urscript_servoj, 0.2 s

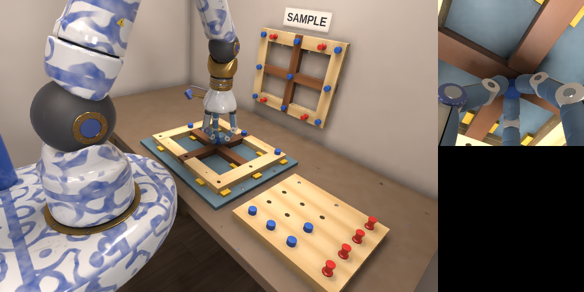R joints -4 22 10 122 -6 36 19, 426 85 905, 0 0 -100, 100 0 0, 11, tips 0 -12 146, 12 7 146, -13 8 146. Torso joints 537. Base. Camera -27 -411 1276, 59 63 -51, 75 -65 6
servoj([-0.0676, 0.3840, 0.1814, 2.1380, -0.1076, 0.6320, 0.3273])
rq_move(235)
set_thumb([0.000, -0.012, 0.146])
set_index([0.012, 0.007, 0.146])
set_middle([-0.013, 0.008, 0.146])
set_torso([0.537])
set_base([0.000, 0.000, 0.0000])

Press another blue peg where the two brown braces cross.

servoj([-0.0675, 0.3858, 0.1807, 2.1391, -0.1083, 0.6292, 0.3272])
rq_move(255)
set_thumb([0.000, 0.004, 0.137])
set_index([-0.008, -0.004, 0.133])
set_middle([0.007, -0.004, 0.132])
set_base([0.000, 0.000, 0.0001])
